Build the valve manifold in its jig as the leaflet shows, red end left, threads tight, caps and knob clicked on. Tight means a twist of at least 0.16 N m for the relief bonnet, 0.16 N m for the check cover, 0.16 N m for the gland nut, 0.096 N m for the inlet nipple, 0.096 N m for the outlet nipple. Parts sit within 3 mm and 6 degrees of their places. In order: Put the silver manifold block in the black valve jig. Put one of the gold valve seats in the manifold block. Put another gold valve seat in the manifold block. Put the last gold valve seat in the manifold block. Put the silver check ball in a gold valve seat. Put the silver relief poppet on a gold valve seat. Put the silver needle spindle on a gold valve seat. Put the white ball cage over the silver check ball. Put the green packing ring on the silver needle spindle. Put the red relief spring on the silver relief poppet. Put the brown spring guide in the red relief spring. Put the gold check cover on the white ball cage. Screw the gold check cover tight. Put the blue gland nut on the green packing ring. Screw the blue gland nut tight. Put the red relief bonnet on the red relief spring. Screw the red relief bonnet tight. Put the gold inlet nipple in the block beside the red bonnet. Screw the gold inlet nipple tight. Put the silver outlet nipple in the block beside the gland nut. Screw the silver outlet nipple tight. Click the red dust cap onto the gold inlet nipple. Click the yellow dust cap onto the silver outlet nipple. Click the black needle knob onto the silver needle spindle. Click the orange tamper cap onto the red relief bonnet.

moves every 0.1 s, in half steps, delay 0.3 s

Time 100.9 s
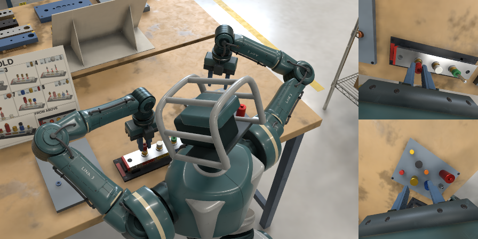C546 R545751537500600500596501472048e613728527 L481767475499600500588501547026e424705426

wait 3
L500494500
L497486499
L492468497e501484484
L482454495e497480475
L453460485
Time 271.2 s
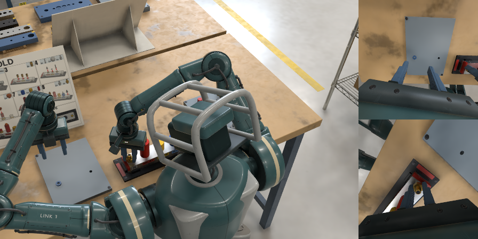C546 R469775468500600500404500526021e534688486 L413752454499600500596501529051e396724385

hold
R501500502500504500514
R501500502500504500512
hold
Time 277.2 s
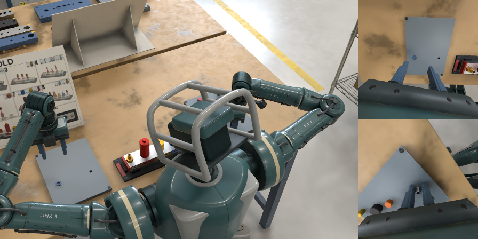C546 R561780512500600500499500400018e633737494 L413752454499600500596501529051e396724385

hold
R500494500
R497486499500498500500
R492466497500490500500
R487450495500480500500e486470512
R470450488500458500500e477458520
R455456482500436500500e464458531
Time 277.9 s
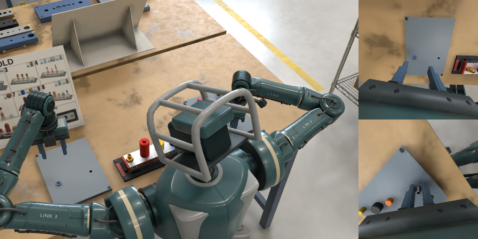C546 R560777512500600500502500400018e632736495 L413752454499600500596501529051e396724385

R445468478500424500500e453458536
R444476476500422500500
R444482476500422500500
R445488478500422500500
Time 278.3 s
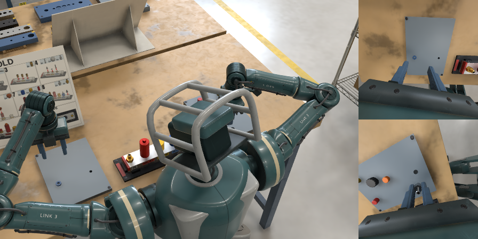C546 R552767508500600500543500410018e625727501 L413752454499600500596501529051e396724385

R445492478498422501500
R445494478498420501500e446474527
R445496478500420500500e444472523
R444498476501422502500
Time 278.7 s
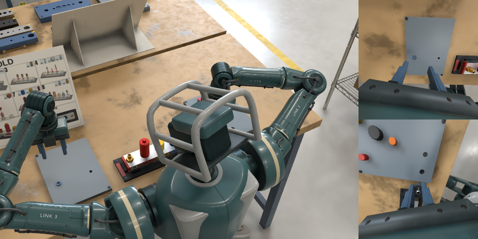C546 R538764503500600500590500455018e613720509 L413752454499600500596501529051e396724385

R445502478499424503500
R447508479498426501500
R453514481500434500500
R461516484500444500500e453498514
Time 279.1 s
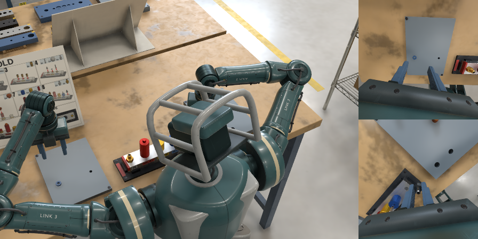C546 R526764498500600500599500513018e600716514 L413752454499600500596501529051e396724385

R474520488500462500500
R486522494500478500500
R495516498500490500500
R497508499
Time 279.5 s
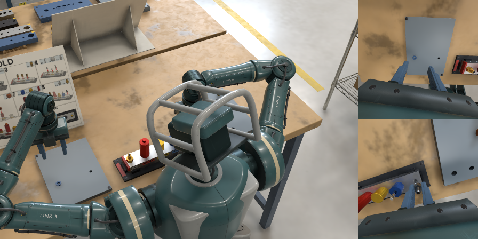C546 R519767495500600500589500545018e590716517 L413752454499600500596501529051e396724385

hold
hold
hold
hold
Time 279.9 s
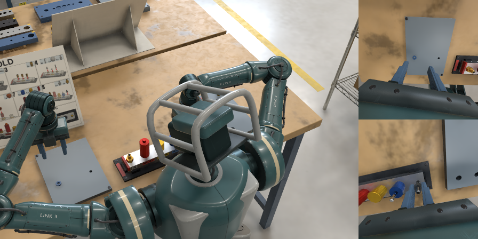C546 R518770495500600500587500549018e589717518 L413752454499600500596501529051e396724385

hold
R501504502
R501508502
R500514500
R500518500501500502500
R498514501
R500508500
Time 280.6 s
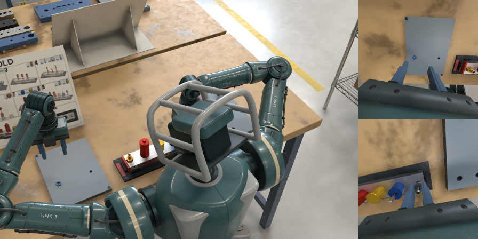C546 R518772495500600500587500549018e589718518 L413752454499600500596501529051e396724385

hold
hold
hold
hold
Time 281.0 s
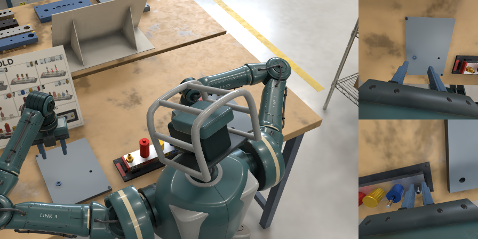C546 R518773495499600500587500549018e589719519 L413752454499600500596501529051e396724385

hold
R500502500500542500500
R500502500500586500500e502484495
R500502500500602500500
R500502500500604500500
R500502500500604500500e503480492
R500502500500602500500
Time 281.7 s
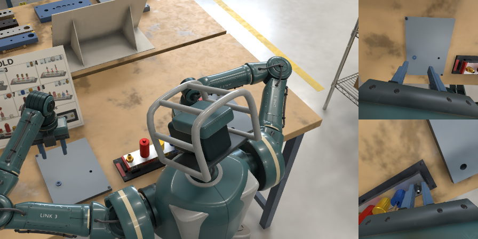C546 R518773495500600500600500502018e589717518 L413752454499600500596501529051e396724385

R500502500500602500500
R498502501500604500500e498480492
R498502501500604500500
R498502501500604500500
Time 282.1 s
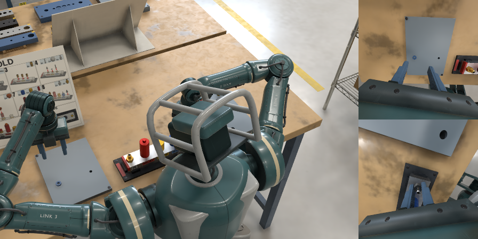C546 R518773495500600500573500432018e590713516 L413752454499600500596501529051e396724385

R499502503500604500500e501478488
R499502503500602500500
R499502503500604500500
R499502503501604502500e498476487
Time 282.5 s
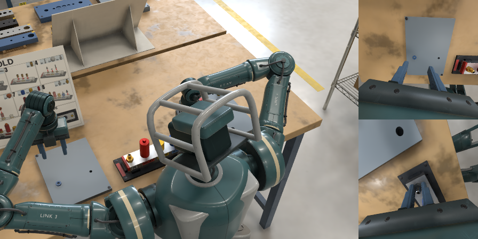C546 R518774495500600500505500400018e590708514 L413752454499600500596501529051e396724385

R499502503500602500500
R499502503500604500500
R500502504500604500500e496474484
R500502504500604500500
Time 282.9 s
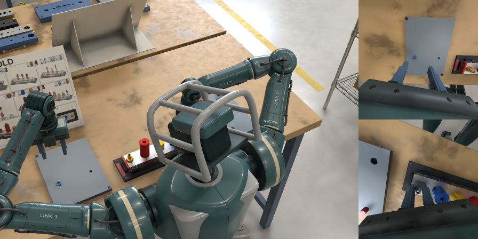C546 R518774495500600500427500431018e590704512 L413752453499600500596501529051e396724385

R500502504502604499500
R500502504502602499500
R500502504500602500500e496470478
R501502506502602499500
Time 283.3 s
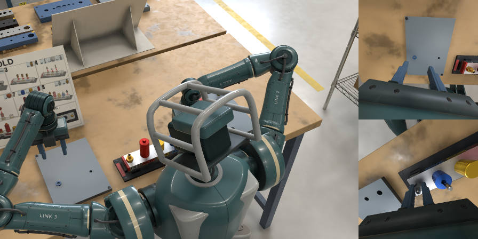C546 R518774495499600500400499502018e589698508 L413752453499600500596501529051e396724385

R501502506502594499500
R501502506502582499500
R503502505502556499500
R503502505502530499515
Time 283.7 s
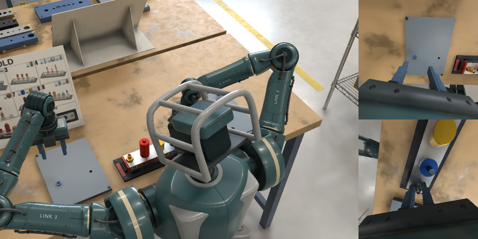C546 R518774495499600500421500561018e588692504 L413752453499600500596501529051e396724385

R503502505502512499512
R503502505502504499500
hold
hold
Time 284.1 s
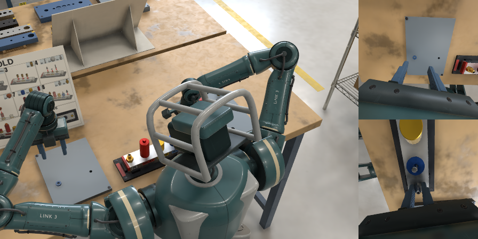C546 R518774495499600500441500581018e587690502 L413752453499600500596501529051e396724385

hold
hold
hold
R500500500500492500500
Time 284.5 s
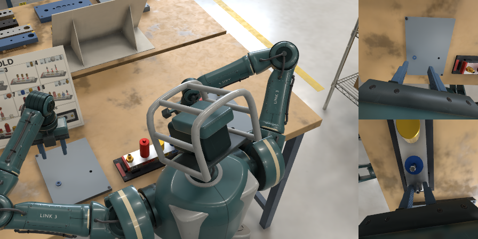C546 R518774495499600500442500581030e587690502 L413752454499600500596501529051e396724385

R500500500500456500500
R500500500500416500500
R500500500500396500500e506528521
R500500500500392500500
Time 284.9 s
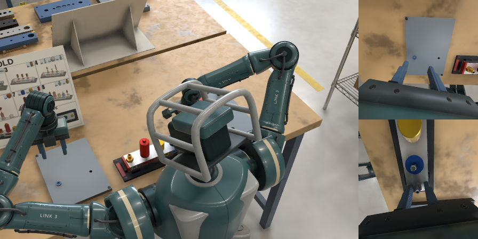C546 R518774495499600500431499573030e587691503 L413752454499600500596501529051e396724385

R499500498500392500500
R500500500500392500500
R500500500500392500500e504526516
R500500500500392500500
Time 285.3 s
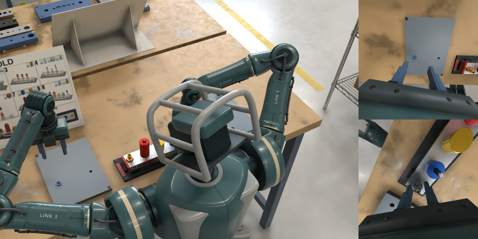C546 R518774495499600500400499502030e589698508 L413752454499600500596501529051e396724385

R499500498500392500500
R498500501500392500500e500522513
R500500500500392500500
R500500500500392500500
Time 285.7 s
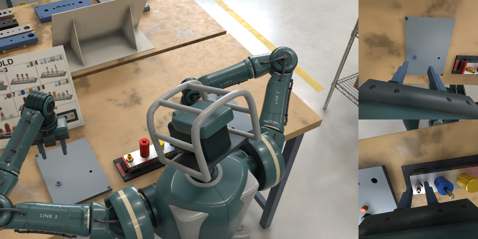C546 R518774495499600500429500429030e590704512 L413752454499600500596501529051e396724385

R500500500500394500500e501520511
R500500500500394500500
R499500498500392500500
R500500500500392500500e500520509
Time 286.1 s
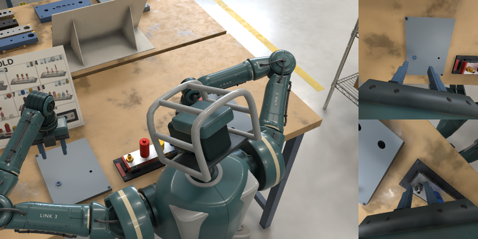C546 R518774495500600500502500400030e590709514 L413752454499600500596501529051e396724385

R500500500500392500500
R500500500500392500500
R500502500500392500500e499516507
R500500500500392500500
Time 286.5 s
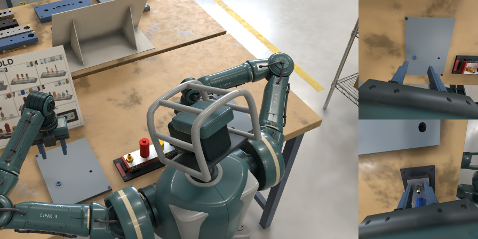C546 R518774495500600500573501432030e590713516 L413752454499600500596501529051e396724385

R499498498500392500500
R500500500500392500500e499518507
R500502500500392500500
R500500500500392500500
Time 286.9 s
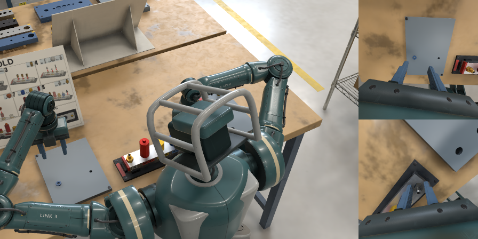C546 R518773495500600500600500506030e589717518 L413752454499600500596501529051e396724385

R500500500500392500500e500514504
R500500500500400500500
R500500500500438500500
R500500500500478500500
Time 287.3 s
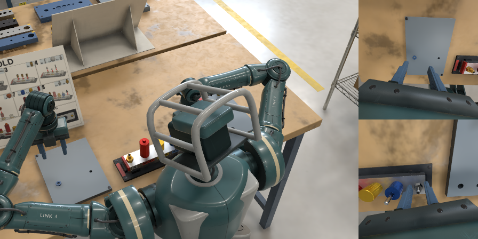C546 R518774495499600500565500576030e589721519 L413752454499600500596501529051e396724385

hold
R500500500500500500470
hold
hold
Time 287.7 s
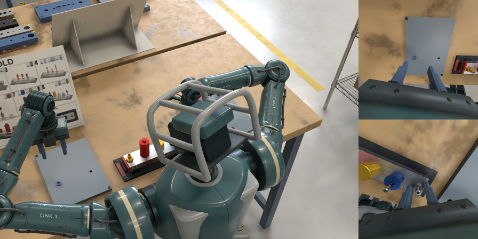C546 R518774495499600500541500591030e589722520 L413752454499600500596501529051e396724385

hold
hold
hold
R501500502500544500500
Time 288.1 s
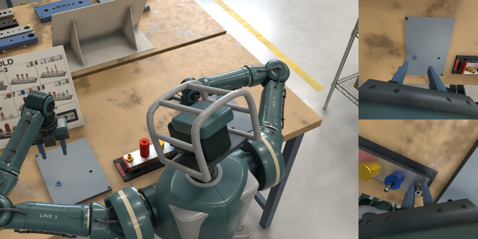C546 R518774495499600500541500591018e589722520 L413752454499600500596501529051e396724385

R501500502500590500500e504482494
R501500502500608500500
R500500500500610500500
R500500500499610498500e501480493
R500500500499610498500
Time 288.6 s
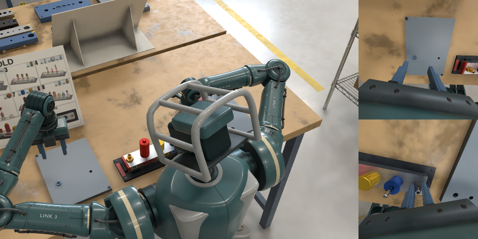C546 R518774495499600500575501567018e589720519 L413752454499600500596501529051e396724385

R500500500500608500500
R500500500500608500500e501480493
R500500500500608500500
R500500500500608500500
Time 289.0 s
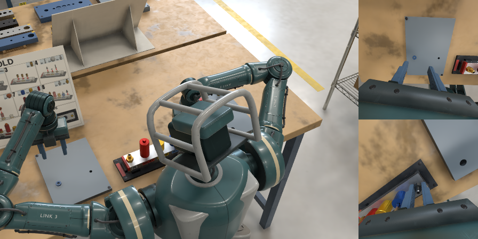C546 R518774495499600500600501491018e590716518 L413752454499600500596501529051e396724385

R499500503500608500500e500478491
R499500503500608500500
R499500503500610500500
R499500503500610500500e500476487
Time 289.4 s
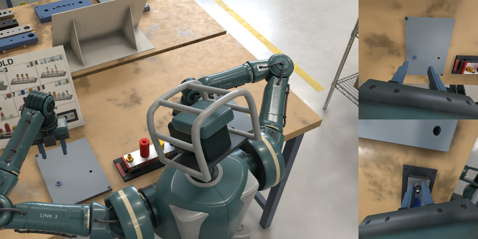C546 R518774495499600500563501422018e590712516 L413752454499600500596501529051e396724385

R499500503500608500500
R499500503500608500500
R499500503500608500500e498474487
R499500503500608500500
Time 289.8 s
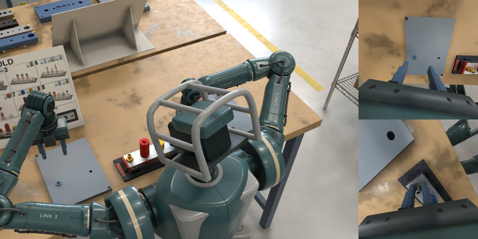C546 R518774495499600500487500401018e590707513 L413752453499600500596501529051e396724385

R499500503500608500500
R500500504500610500500e498474483
R500500504500610500500
R500500504500608500500
